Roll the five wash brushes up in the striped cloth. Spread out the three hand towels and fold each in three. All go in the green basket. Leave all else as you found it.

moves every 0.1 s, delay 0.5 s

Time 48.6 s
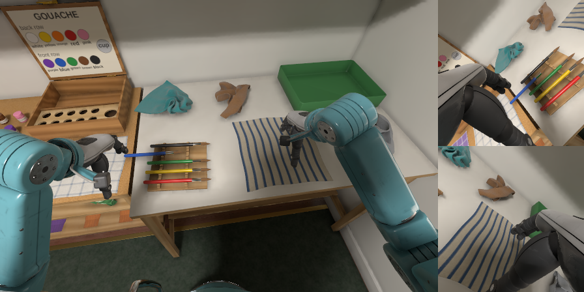C552 R548613332500600500500500600096t515488623i521606624m504606625e588602261 L441607309500600500500500400096t515512623i521394624m504394625e417611241 E500552

hold
E510499
E535495
E568490
E599485
E618483
E619483
E602485
E570490
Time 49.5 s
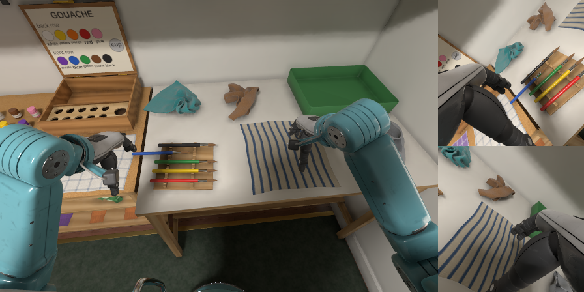C551 R556613328500600500508500600096t515488623i521606624m504606625e591603253 L448607314500600500492500400096t515512623i521394624m504394625e418611247 E504551

hold
hold
hold
hold
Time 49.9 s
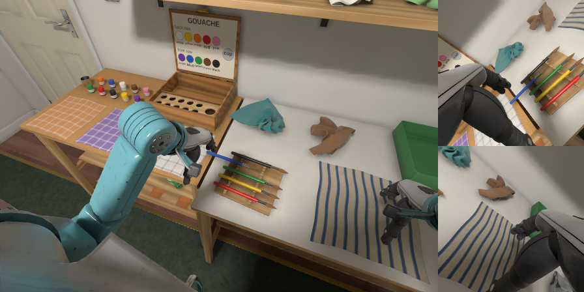C547 R597615289500600500554500584096t515488623i521606624m504606625e593604207 L495609327500600500446500416096t515512623i521394624m504394625e438613283 E532547

hold
hold
hold
E492500
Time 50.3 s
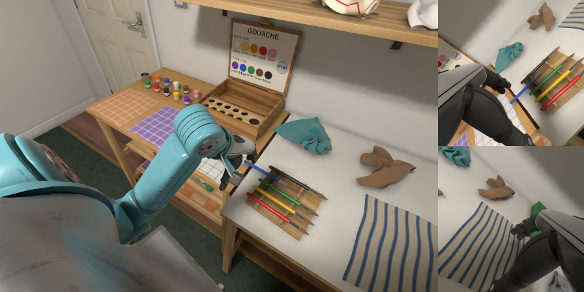C546 R607615271500600500568500573096t515488623i521606624m504606625e588605191 L513610327500600500432500427096t515512623i521394624m504394625e449613293 E543546

E470501
E439502
E406504
E379505
E361506
E354506
E359506
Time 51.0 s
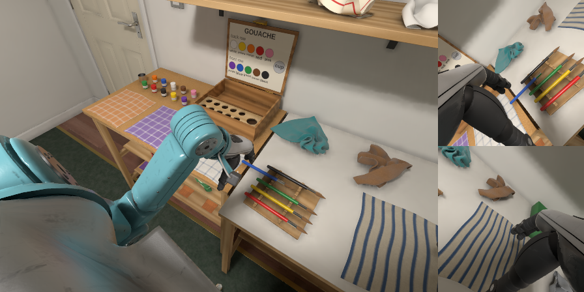C546 R606615275500600500565500576096t515488623i521606624m504606625e589605194 L510610327500600500435500424096t515512623i521394624m504394625e447613291 E541546

E375505
E401504
E435503
hold
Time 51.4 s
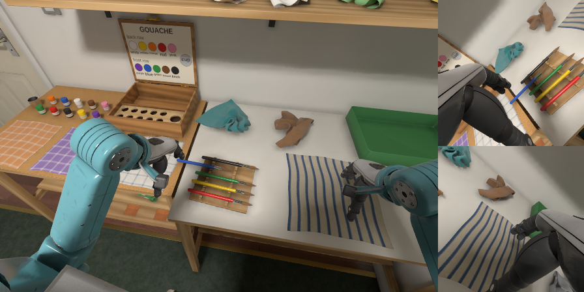C547 R572615317500600500524500597096t515488623i521606624m504606625e594605238 L463609320500600500476500403096t515512623i521394624m504394625e423613260 E514547

hold
hold
hold
hold
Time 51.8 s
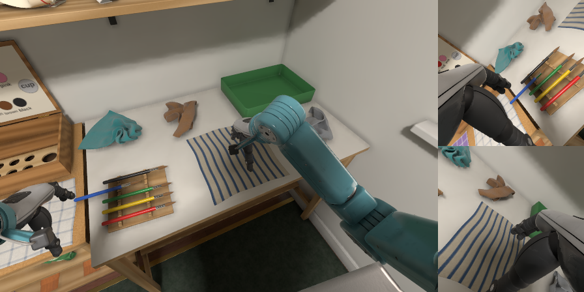C548 R511614341500600500468500595096t515488623i521606624m504606625e572604286 L418609285500600500533500405096t515512623i521394624m504394625e417612212 E481548

hold
hold
E510508
E535527
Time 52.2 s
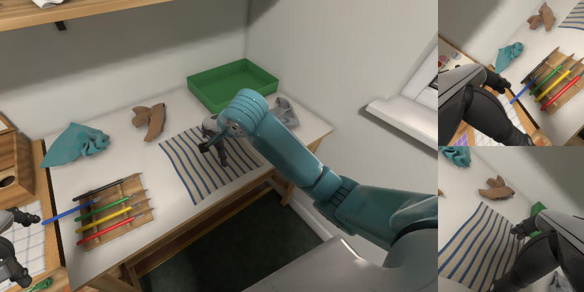C549 R498614342500600500457500590096t515488623i521606624m504606625e565604294 L411609275500600500543500410096t515512623i521394624m504394625e419612203 E474549

E565551
E586567
E587567
E565550
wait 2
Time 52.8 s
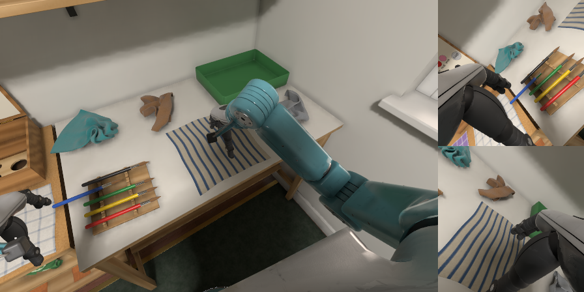C552 R507613342500600500464500593096t515488623i521606624m504606625e570602290 L416607282500600500536500407096t515512623i521394624m504394625e417611210 E479552

hold
hold
hold
hold
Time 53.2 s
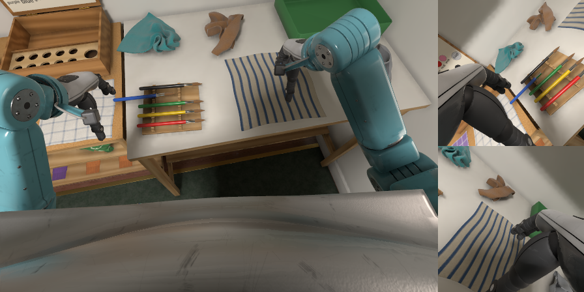C567 R545607337500600500497500600096t515488623i521606624m504606625e587597267 L439601311500600500503500400096t515512623i521394624m504394625e416605242 E498567

hold
B502497501
B506489503
B512479507
B518469510
B524460513
B528453515
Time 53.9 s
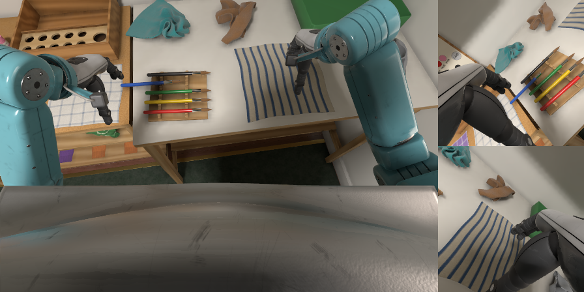C569 R548606336500600500500500600096t515488623i521606624m504606625e588596264 L441601314500600500500500400096t515512623i521394624m504394625e417604245 E500569

B530449517
B532446517
B532446517
B531448517
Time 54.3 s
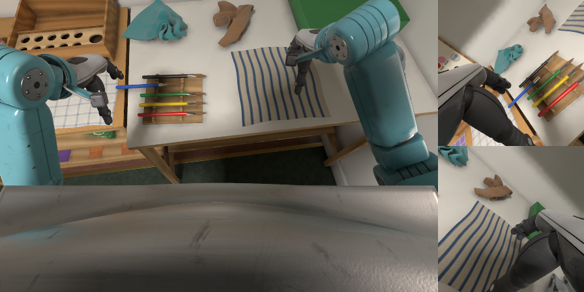C569 R548606336500600500500500600096t515488623i521606624m504606625e589596265 L442601314500600500500500400096t515512623i521394624m504394625e417604246 E500569

B529452516
B525457514
B521464512
B516473509
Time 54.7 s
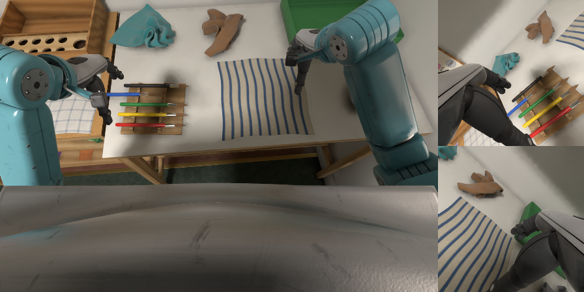C569 R548606336500600500500500600096t515488623i521606624m504606625e588596265 L441601314500600500500500400096t515512623i521394624m504394625e417604246 E500569

B510484506
B503494502
hold
hold
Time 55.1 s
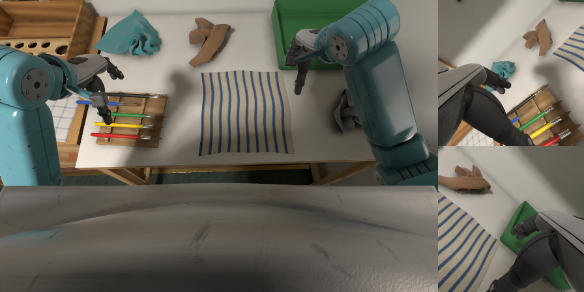C569 R548607336500600500500500600096t515488623i521606624m504606625e588596264 L441601314500600500500500400096t515512623i521394624m504394625e417604245 E500569

hold
hold
hold
hold
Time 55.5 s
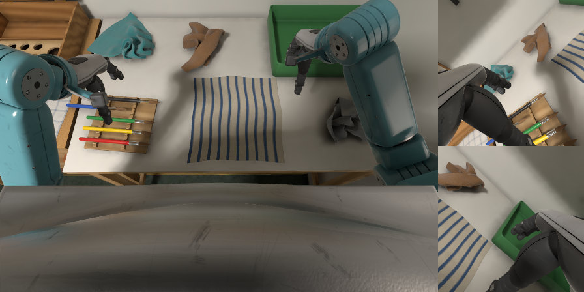C569 R548607336500600500500500600096t515488623i521606624m504606625e588596264 L441601313500600500500500400096t515512623i521394624m504394625e416604245 E500569

E500498
E500482
E500458
E500437
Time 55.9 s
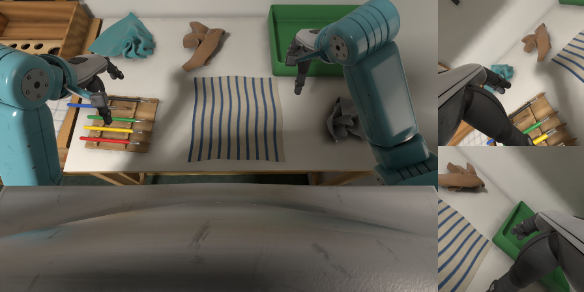C569 R548606336500600500500500600096t515488623i521606624m504606625e588596264 L441601314500600500500500400096t515512623i521394624m504394625e417604245 E500569

E500436
E500455
hold
hold
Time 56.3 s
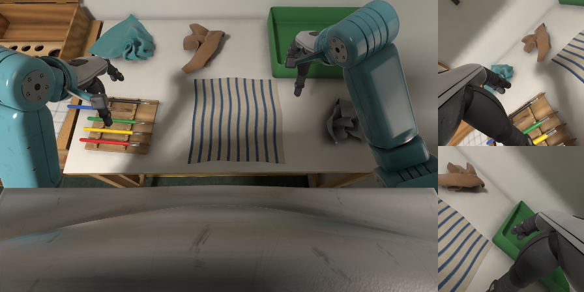C568 R548607336500600500500500600096t515488623i521606624m504606625e588597264 L441601313500600500500500400096t515512623i521394624m504394625e417605245 E500568

hold
hold
hold
hold
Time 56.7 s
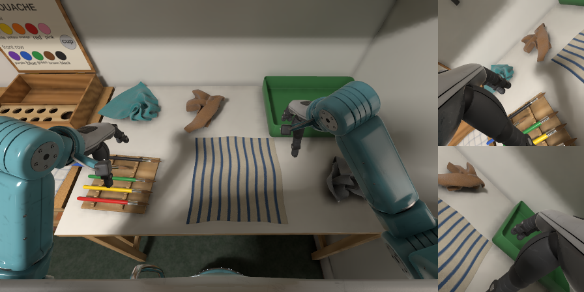C553 R548612332500600500500500600096t515488623i521606624m504606625e588602261 L441607310500600500500500400096t515512623i521394624m504394625e417610241 E500553

L492504498t500498501i500502501m500503500
L485509497500501500500t500496501m500501500
L482511496t500487503i500508502m500504500
L482511496500501500500t500498501i500503501m500504500
L483511497500501500500t500496500i500505500m500505500
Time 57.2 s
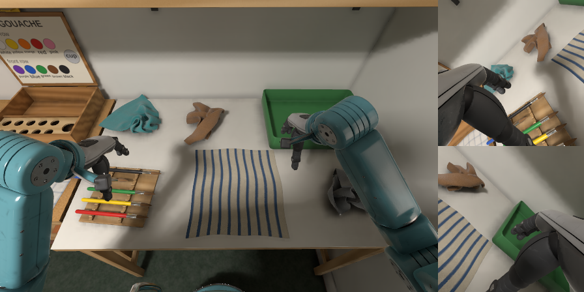C552 R548613332500600500500500600096t515488623i521606624m504606625e588603260 L441607309500600500500500400096t515512623i521394624m504394625e417611241 E500552

L484511497500501500500m500507500
L484512497500501500500t500497499i500503499m500505500
L484512497500501500500t500495500i500505500m500507500
L485511497i500505500m500505500
